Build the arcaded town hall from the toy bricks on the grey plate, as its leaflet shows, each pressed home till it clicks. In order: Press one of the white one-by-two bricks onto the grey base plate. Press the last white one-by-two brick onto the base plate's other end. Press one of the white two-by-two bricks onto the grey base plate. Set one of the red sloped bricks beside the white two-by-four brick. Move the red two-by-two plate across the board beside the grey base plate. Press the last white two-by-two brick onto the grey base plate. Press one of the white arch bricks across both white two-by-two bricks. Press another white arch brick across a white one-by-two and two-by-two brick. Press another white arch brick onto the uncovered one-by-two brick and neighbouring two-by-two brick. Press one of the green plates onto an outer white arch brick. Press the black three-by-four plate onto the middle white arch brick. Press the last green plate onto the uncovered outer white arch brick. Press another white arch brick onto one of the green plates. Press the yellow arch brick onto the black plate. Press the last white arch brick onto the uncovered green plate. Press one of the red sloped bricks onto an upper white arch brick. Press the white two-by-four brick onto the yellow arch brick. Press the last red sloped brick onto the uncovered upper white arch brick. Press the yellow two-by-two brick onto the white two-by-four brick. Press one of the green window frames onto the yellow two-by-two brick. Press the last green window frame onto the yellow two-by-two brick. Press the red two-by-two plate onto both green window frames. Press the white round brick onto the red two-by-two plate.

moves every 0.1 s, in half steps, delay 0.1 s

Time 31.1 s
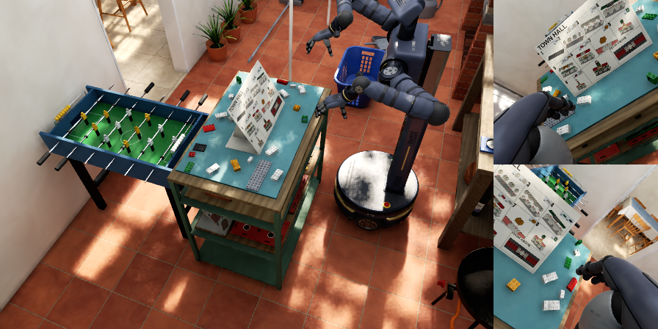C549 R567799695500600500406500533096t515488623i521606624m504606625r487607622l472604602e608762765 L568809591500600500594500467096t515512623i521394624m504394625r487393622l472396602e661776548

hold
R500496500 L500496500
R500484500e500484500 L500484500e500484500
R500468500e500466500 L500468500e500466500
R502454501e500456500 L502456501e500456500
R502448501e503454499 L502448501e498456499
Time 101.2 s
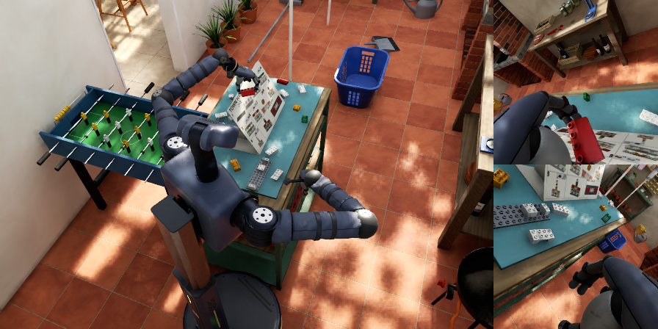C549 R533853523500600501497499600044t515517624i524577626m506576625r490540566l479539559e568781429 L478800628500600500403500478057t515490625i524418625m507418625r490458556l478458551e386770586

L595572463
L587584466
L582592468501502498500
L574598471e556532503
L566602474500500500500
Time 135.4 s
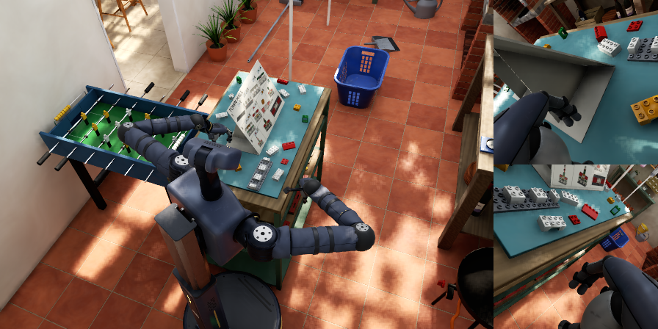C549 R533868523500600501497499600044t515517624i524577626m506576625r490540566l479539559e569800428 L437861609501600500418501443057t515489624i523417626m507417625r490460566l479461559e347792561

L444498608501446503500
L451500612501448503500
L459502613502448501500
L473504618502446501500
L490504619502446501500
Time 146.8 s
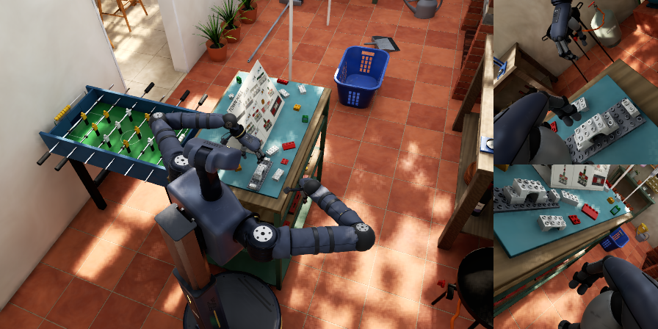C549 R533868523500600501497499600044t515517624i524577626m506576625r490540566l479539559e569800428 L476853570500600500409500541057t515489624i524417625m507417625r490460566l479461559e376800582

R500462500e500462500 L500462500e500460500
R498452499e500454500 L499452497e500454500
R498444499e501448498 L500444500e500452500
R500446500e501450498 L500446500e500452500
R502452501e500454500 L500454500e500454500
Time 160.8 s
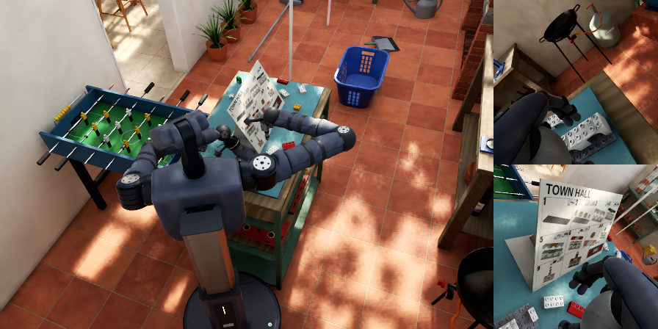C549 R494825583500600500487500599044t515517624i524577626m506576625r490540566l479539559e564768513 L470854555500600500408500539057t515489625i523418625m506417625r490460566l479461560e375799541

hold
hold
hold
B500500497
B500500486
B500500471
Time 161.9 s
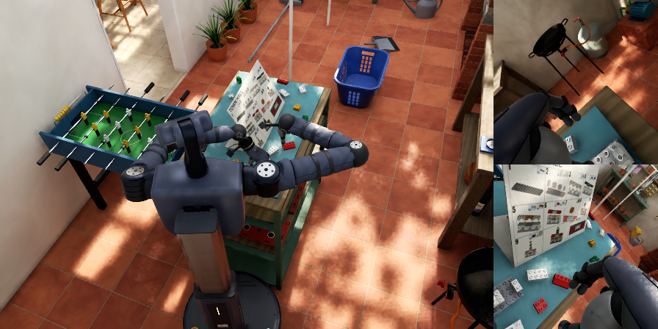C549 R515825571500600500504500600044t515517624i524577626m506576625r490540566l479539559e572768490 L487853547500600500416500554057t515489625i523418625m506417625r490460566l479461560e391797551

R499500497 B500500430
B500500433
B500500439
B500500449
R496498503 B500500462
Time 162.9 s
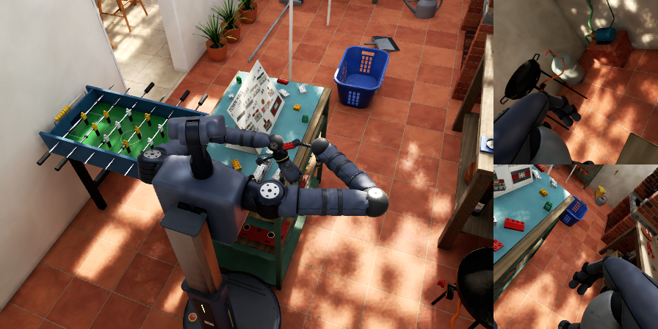C549 R550825537500600500538500593044t515517624i524577626m506576625r490540566l479539559e577768442 L515853524500600500439500579057t515489625i523418625m506417625r490460566l479461560e426797560

hold
hold
L497488505500498500500
L495476515500494500500
L487478540500490500500
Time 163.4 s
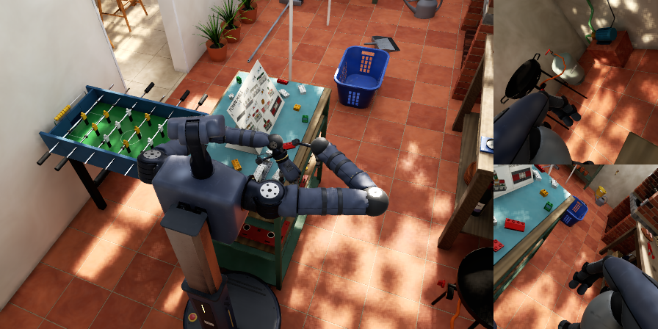C549 R550825537500600500538500593044t515517624i524577626m506576625r490540566l479539559e577768442 L515852525500600500439500579057t515489625i523418625m506417625r490460566l479461560e425797560

L477488567500486500500
L469502587500482500500
L467516597500478500500
L468536600500478500500e456508512
L471548593500478500500
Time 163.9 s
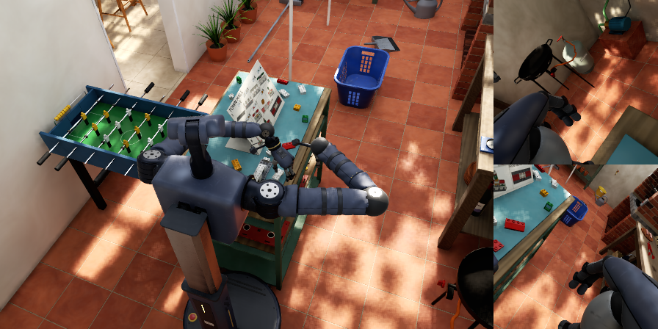C549 R550825538500600500538500593044t515517624i524577626m506576625r490540566l479539559e577768442 L509851544500600500428500569057t515489625i523418625m506417625r490460566l479461560e415796565

L478558569500480500500
L485560546500484500500
L491552524502490501500
L496538509502494501500
L500522500
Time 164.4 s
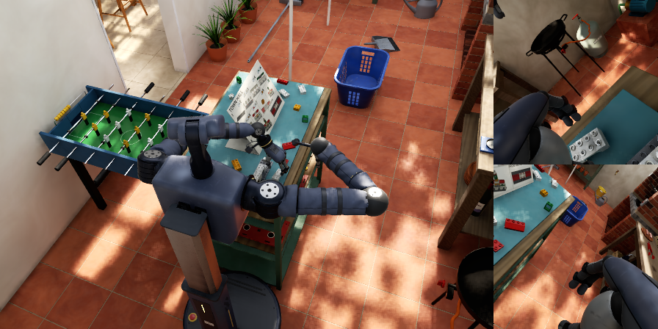C549 R550825538500600500538500593044t515517624i524577626m506576625r490540566l479539559e577768442 L504865561500600500417500556057t515489625i523418625m506417625r490460566l479461560e409802564

L501508498500498500500
hold
hold
L503516499t500496500i501504501m500504500
L506532496t500489500i501512501m500512500
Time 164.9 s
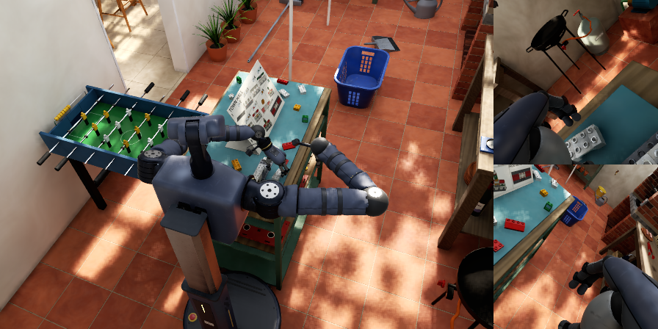C549 R550825538500600500538500593044t515517624i524577626m506576625r490540566l479539559e577768442 L504868561500600500416500555057t515489625i523418625m506417625r490460566l479461560e409803564

L506532496t500489500i500512500m500512500
L503520499t500489500i500513500m500512500
L500508500t500489500i500513500m500512500
Lt500489500i500506500m500510500
Lt500495499i499504499m500502499
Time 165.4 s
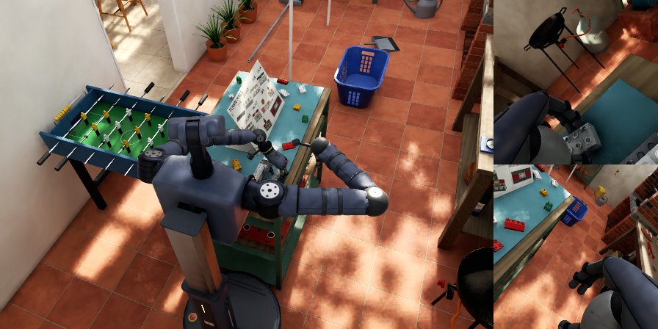C549 R550825538500600500538500593044t515517624i524577626m506576625r490540566l479539559e577768442 L505874561500600500416500555029t515476625i524433626m506432626r490460566l479461560e411807561

L497498501t502482494i498508496m499507496r500500498l500500498
L498486499t503471489i498514495m499512493r500500497l501500497e497486507
L499466502500498500500t503469488i498516495m499514494
L490442515500494500500t503469488i498516495r500500497l501499497
L476428533500488500500i498517494r500500497
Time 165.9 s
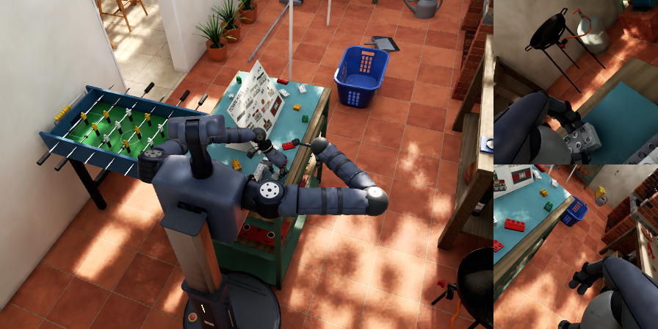C549 R550825538500600500538500593044t515517624i524577626m506576625r490540566l479539559e577768442 L505871561500600500416500554026t515474624i524434625m506433625r490460564l479461557e411804563

L454434560500484500500m500515494l501500498
L437454581500484500500r500500497l500500498e439470522
L442492576498484499500l500500498e450488512
L456526559498488499500
L476542531500494500500r500499498l500499498
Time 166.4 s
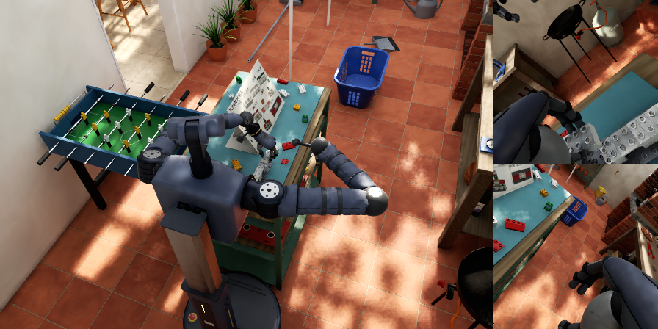C549 R550825538500600500538500593044t515517624i524577626m506576625r490540566l479539559e577768442 L493858577500600500409500542026t515475624i525435625m507433625r491460560l479460554e397797569

L493540510
L501526498
Lr499499498l500499499
hold
hold
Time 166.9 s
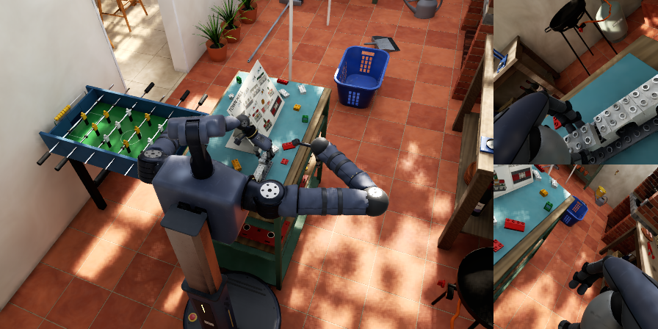C549 R550825538500600500538500593044t515517624i524577626m506576625r490540566l479539559e577768442 L490866581500600500408500540026t515475624i525435625m507433625r490459557l479459552e396801567

L502504492500494500500
L505506485501490498500t504469489r500498499
L504506487501492498500
L503504495
L500506500
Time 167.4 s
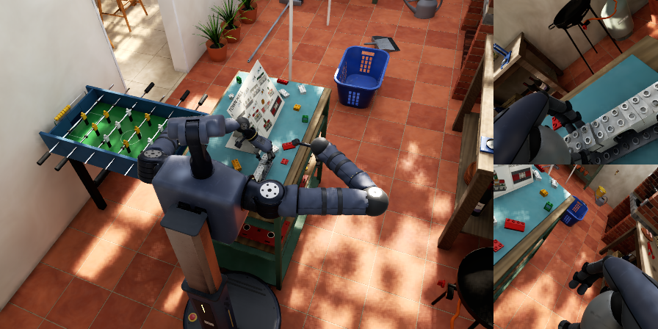C549 R550825538500600500538500593044t515517624i524577626m506576625r490540566l479539559e577768442 L490867579501600500406501535026t515475624i525435625m507433625r490457556l478458551e395801567

L500508500
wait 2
L500500500t503476492i497512496m499511495
Lt501492498i499504499m499504499
L500498500t500501500i500499500m500499500
Lt500502500i501498500m500498500
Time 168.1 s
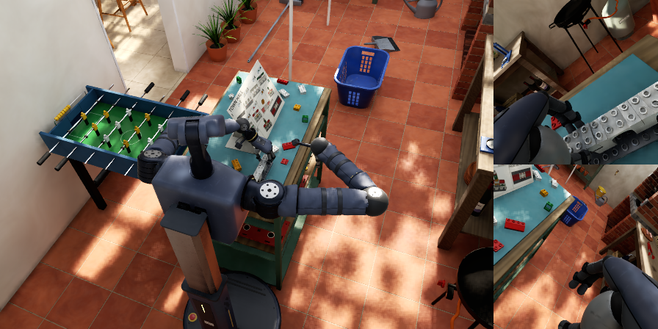C549 R550825538500600500538500593044t515517624i524577626m506576625r490540566l479539559e577768442 L490868579501600500406501535026t515475624i524434625m507433625r490457556l478458551e395802567

Lt500503500i501497500m501497500
L500494500t500503500i500496500m500496500
L500480500t500510500i500489500m500489500r500502504l500500503
L496466503t500511500i499487500m499487500l500501503
L484474510m499490500r500502507l501502506
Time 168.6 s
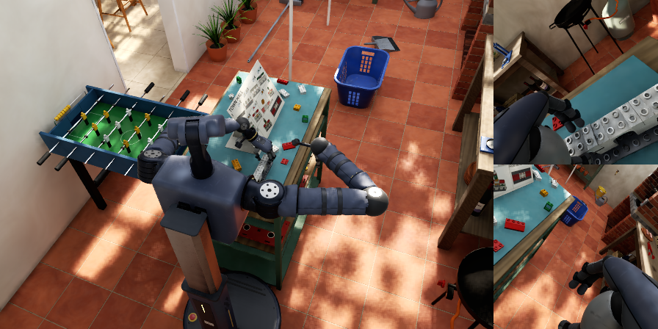C549 R550825538500600500538500593044t515517624i524577626m506576625r490540566l479539559e577768442 L490866579501600500406501535038t515481624i525428625m507427625r490457556l478458551e394801567

L471490519499500502500r500500504l500501503e480488506
L463500522t500501500r500500502l500500503e478490505
L466502521r500500502l500500502
L479506512
L494512504r500500502
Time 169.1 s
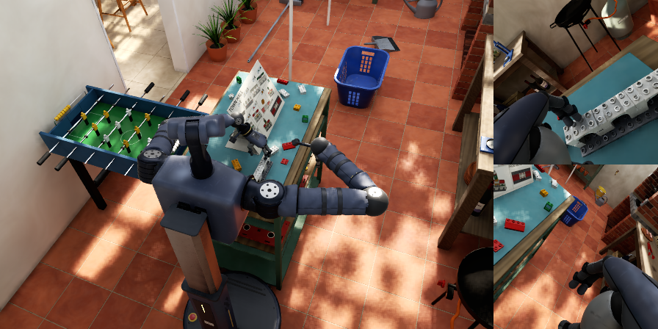C549 R550825538500600500538500593044t515517624i524577626m506576625r490540566l479539559e577768442 L483862583500600500406500535057t515489624i524418625m506417625r490459563l478460557e389798568

L500514500r500500502l501500501
L500514500
L495518502
L492522503i499498500r500501501l500501501
L492526503
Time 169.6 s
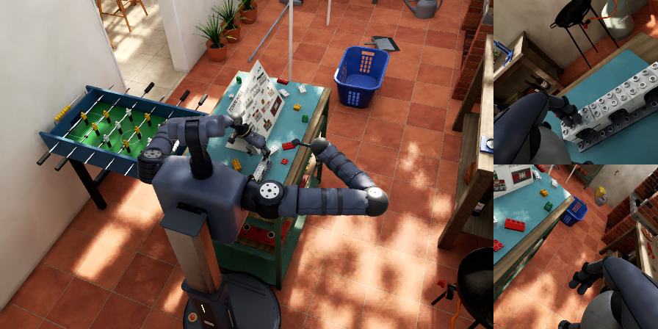C549 R550825537500600500538500593044t515517624i524577626m506576625r490540566l479539559e577768442 L482865584501600500406501535056t515489624i524419625m506418625r490459565l479460559e388800568

L494528504500500504500
hold
hold
Lm500500502
hold
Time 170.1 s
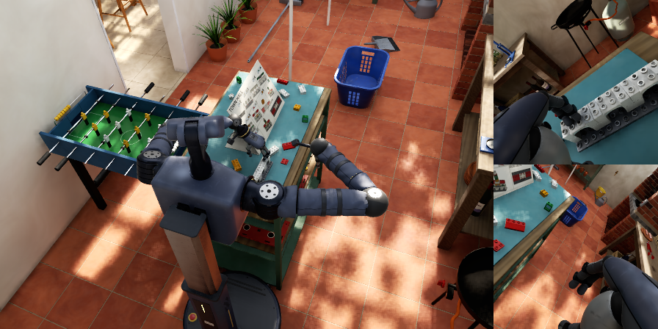C549 R550824537500600500538500593044t515517624i524577626m506576625r490540566l479539559e577768442 L482865584503600500406503535057t515489624i524418625m506417624r490460566l479461560e388801567

L495524502i499498501
L497508501m500500502
L502492501
L504480500
L503468499m500501500
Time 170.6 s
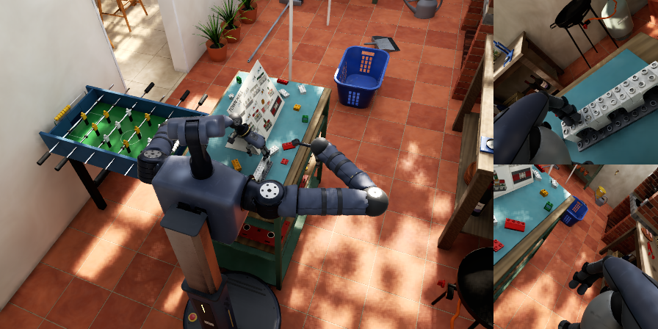C549 R550825538500600500538500593044t515517624i524577626m506576625r490540566l479539559e577768442 L482864584501600500406501535058t515489624i523416626m506417626r490460566l479461560e388800568

L498462499i501501500
L499464497m500500499
L500480500m500500499
hold
L500500500
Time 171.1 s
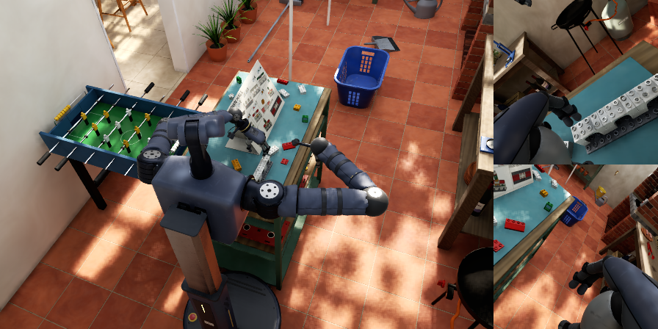C549 R550824537500600500538500593044t515517624i524577626m506576625r490540566l479539559e577768442 L482857584500600500406500535057t515489624i524417626m506417625r490460566l479461560e388796569

hold
hold
Lt500502500i499497500m500505498
Lt500509501i496489501m499518489
Lt500517500i494485500m499532472
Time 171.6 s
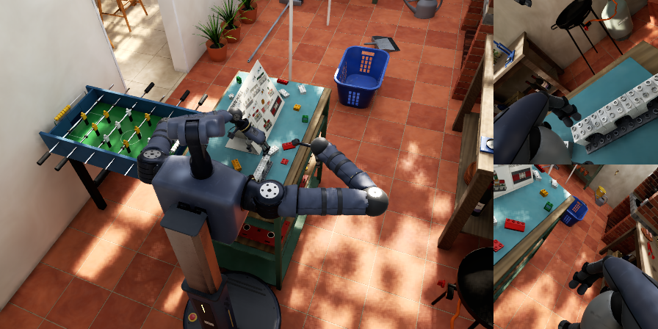C549 R550825537500600500538500593044t515517624i524577626m506576625r490540566l479539559e577768442 L482856584500600500406500535057t515490624i523415626m506420624r490460566l479461560e387796569

Lt501519499i494482498m500532461
Lt501515498i495488497m502520462
hold
Lm500501491
Lm500500497
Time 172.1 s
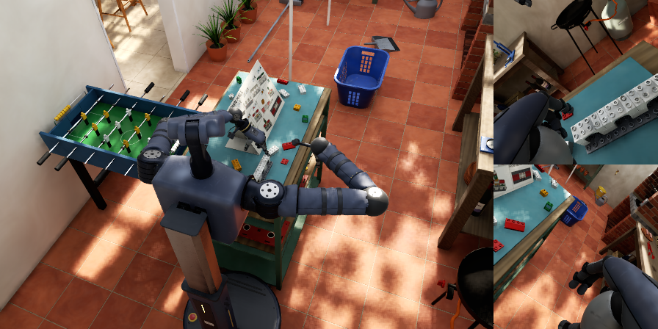C549 R550825538500600500538500593044t515517624i524577626m506576625r490540566l479539559e577768442 L482857584500600500406500535071t516512623i516397625m506456576r490460566l479461560e387796569

L497500501t500496501i500504501
L488490501t500488502i500512501
L474482499t499488501i499511500e470482503
L446482501t500488499
L418488501t500490494i500508489
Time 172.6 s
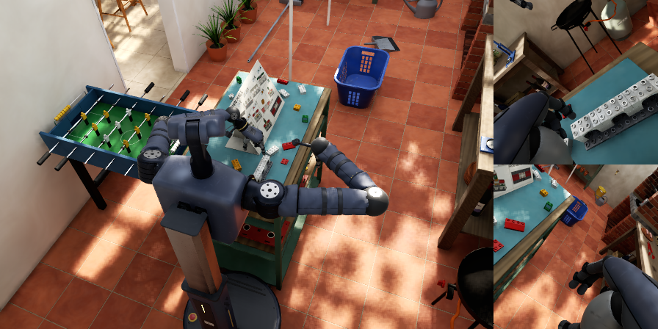C549 R550825538500600500538500593044t515517624i524577626m506576625r490540566l479539559e577768442 L478854584500600500406500535053t515501625i515409626m506456575r490460566l479461560e384794570

L394496500500498500500t500489488i501512483
L383500500t500489484i501511484
L378506500498498499500t500490487i500502492e396490466
L378510500i500503497e401484462
L378514500t500497497e410484457
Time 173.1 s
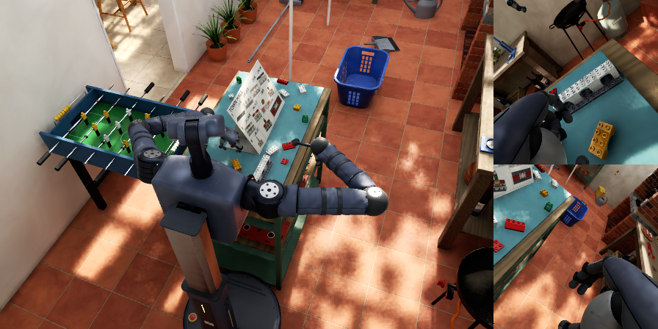C549 R550825538500600500538500593044t515517624i524577626m506576625r490540566l479539559e577768442 L448854584501600500406500534030t516484608i516422608m506456575r490460566l479461560e358792564

L378518500499498502500t500498499i501505498m500500499r500500499l500500499
L378524500t500499500i500501500r500499500l501500500
L380528500r500499500
L385536500
L391544501
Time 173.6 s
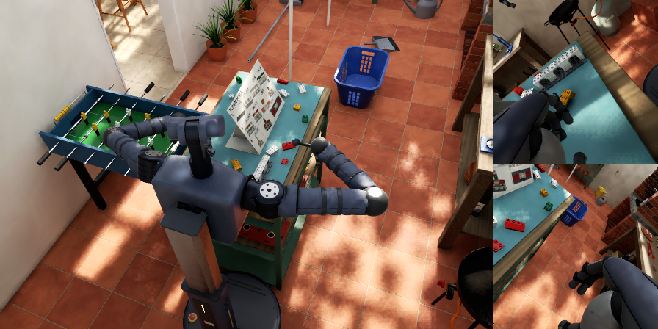C549 R550825538500600500538500593044t515517624i524577626m506576625r490540566l479539559e577768442 L415860584500600500405500533025t516481606i516425608m506456574r490459566l479461560e336788550

L409552501500498500500r500501500
L431554500
L460550501
L484542501499500502500e508510506
L498524499
